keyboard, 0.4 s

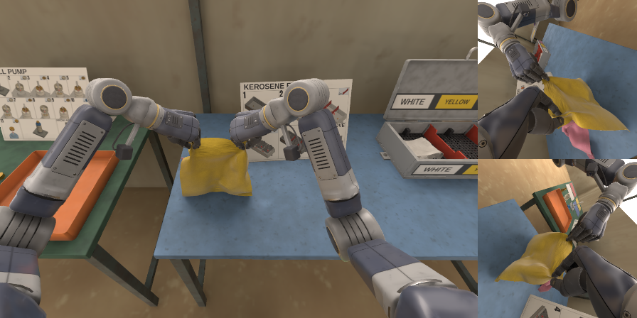R 16 399 446, 0 90 43, -100 0 -1, 0, tips 14 38 125, 17 51 126, 7 45 63, -10 43 56, -22 42 51. L -135 398 447, 0 90 43, -100 0 0, 0, tips 15 -43 124, 16 -57 126, 7 -45 63, -10 -43 56, -22 -42 51. Base. Head 0 45. Camera 616, 0 71 70, 100 0 0

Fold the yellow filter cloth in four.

R> d1 f28 s33 k2 L> d2 f29 s32 k2
